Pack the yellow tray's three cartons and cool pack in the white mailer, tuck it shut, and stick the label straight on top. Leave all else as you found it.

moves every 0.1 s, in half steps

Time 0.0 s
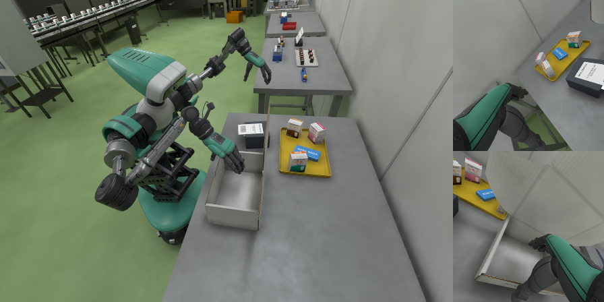C543 R489636382501600500591499458096t515488623i521606624m504606625r487607622l472604602e405626348 L528618505500600500409500542096t515512623i521394624m504394625r487393622l472396602e474622574

hold
hold
Li501500500r500511501l500502501
Li502500500m501500500r500542494l502524507
Li502500500m502500500r502563467l506554496
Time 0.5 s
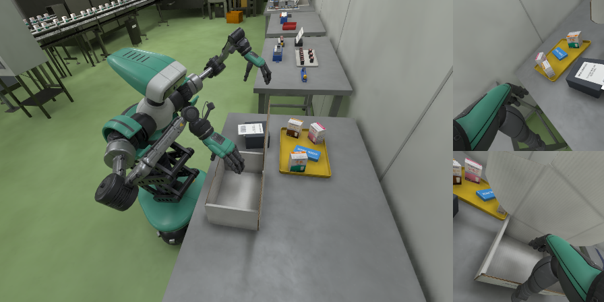C543 R489636382501600500591499458096t515488623i521606624m504606625r487607622l472604602e405626348 L528618505500600500409500542096t515512623i523395624m505394625r487425619l473413608e474622574

Lr503549448l507560468
Lr502521458l504537455
Ll501510466
Ll500500487
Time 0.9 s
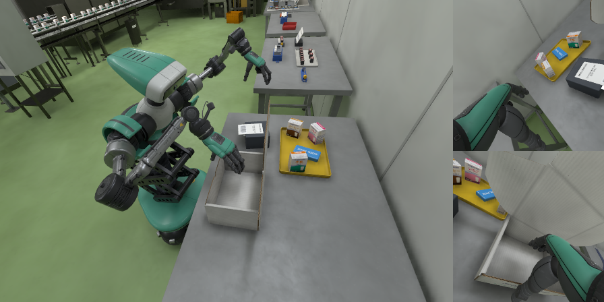C543 R489636382501600500591499458096t515488623i521606624m504606625r487607622l472604602e405626348 L528618505500600500409500542096t515512623i523394624m506394625r490460570l478462564e474622574

Lr500500498l501500496
R498492502 L498492502r500500498l501500498
R496474501500500498500e507500508 L496476501r500500498e503488497
R496456501e509492514 L493456503498500498500r500500498e501472496
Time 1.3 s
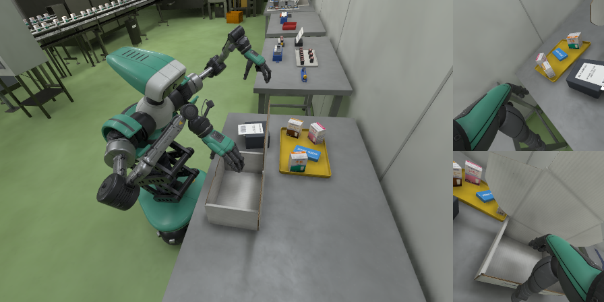C543 R489632382502600500591499458096t515488623i521606624m504606625r487607622l472604602e406626348 L528615505500600500409500542096t515512623i523394624m506394625r490461568l479462561e474621573

R495442503498500498500e508480518 L493442503l500499499e499460494
R495444503e510476521 L495444503e505462489
R500450500e504472519 L500450500r500499499l500499499e504462491
R502456498e498468518 L502456498e497460493
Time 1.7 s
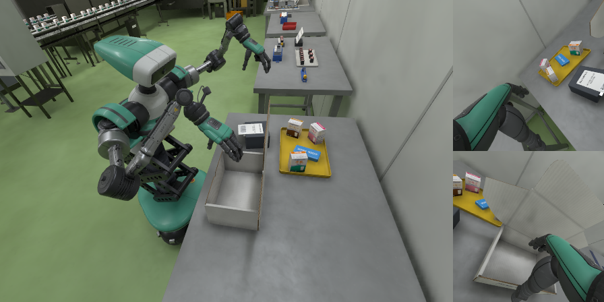C543 R489620383502600499591498458096t515488623i521606624m504606625r487607622l472604602e407621352 L527603506501600499409501542096t515512623i523394624m506394625r490460567l479461560e475613572

R500460500e494466517 L500460498e495458495
R500460500e496466518 L500460500e495458495
R502462500502500500500e498472518 L502462498e498464491
R504470499e500478520 L504468499502500500500e500470490
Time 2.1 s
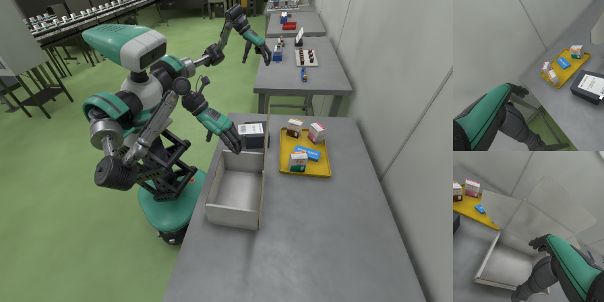C543 R489612383502600500591499458096t515488623i521606624m504606625r487607622l472604602e407614356 L527594505501600500409501542096t515512623i523394624m506394625r490460567l479461560e474604570

R504482499e498486520 L505480497e497474493
R502496498500500502500e503502515 L505494497e499492494
Re505510507 L502502498500500502500e504506493
hold
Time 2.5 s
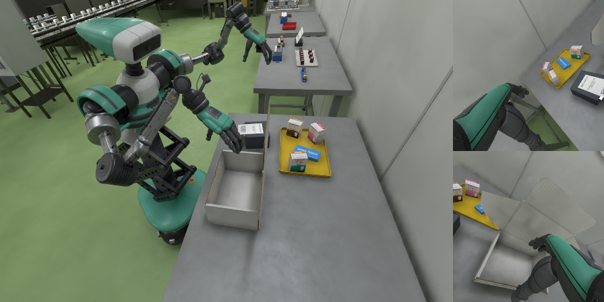C543 R489611382500600500591500458096t515488623i521606624m504606625r487607622l472604602e407614359 L528594505499600500409499542096t515512623i523394624m506394625r490460567l479461560e474602569

hold
hold
B500500499
B504502490
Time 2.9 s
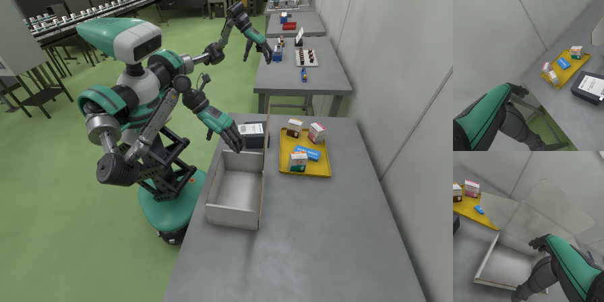C543 R489611382501600500591499458096t515488623i521606624m504606625r487607622l472604602e407614359 L528593505500600500409500542096t515512623i523394624m506394625r490460567l479461560e474602568

B512505474
B521509456
B527511443
B531512436
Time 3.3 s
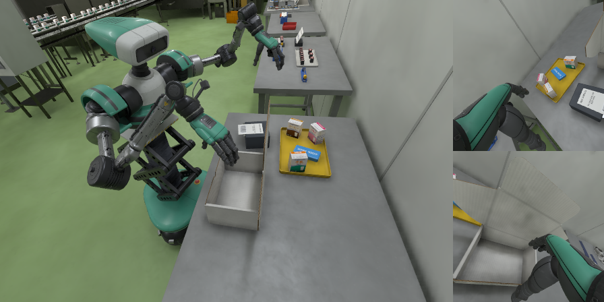C543 R485611367501600500584499446096t515488623i521606624m504606625r487607622l472604602e401614356 L540593484499600500416499554096t515512623i523394624m506394625r490460567l479461560e492602557

B531512435
B527511441
B521508453
B513505471
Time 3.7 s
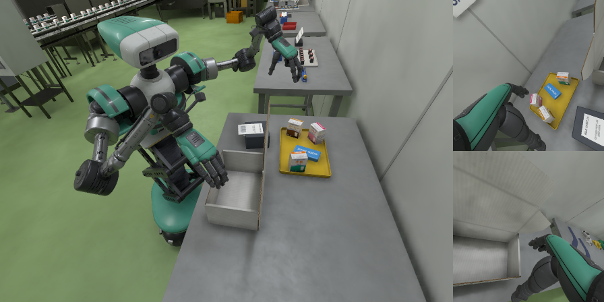C543 R477611351500600500575499434096t515488623i521606624m504606625r487607622l472604602e392614353 L550594457499600500425499566096t515512623i523394624m506394625r490460567l479461560e516602535

hold
hold
hold
hold
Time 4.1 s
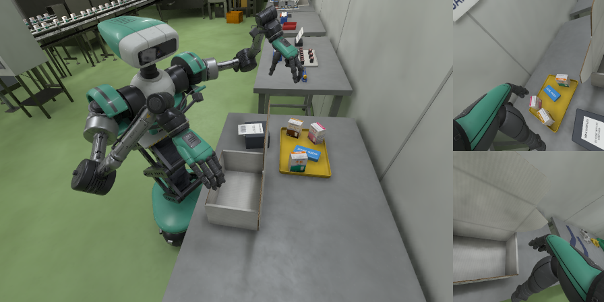C543 R476611350501600499574499433096t515488623i521606624m504606625r487607622l472604602e391613352 L549593456500600500426500567096t515512623i523394624m506394625r490460567l479461560e518602532

hold
hold
hold
L498498502
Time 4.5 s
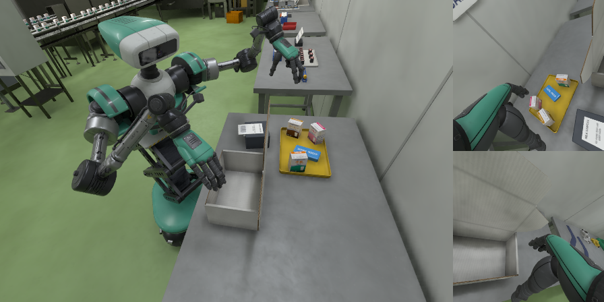C543 R477611350501600500574499433096t515488623i521606624m504606625r487607622l472604602e391614352 L550593456499600500426499567096t515512623i523394624m506394625r490460567l479461560e518602532

hold
R500500500
Rt500501500i500499500m500499500r500499500l500499500 Lt500499500i500503501m500501500
R495500493500496500500t500506501i500494501m500493500r500493500l500495503 L502506492500504500500t500494501i500510501m500507500
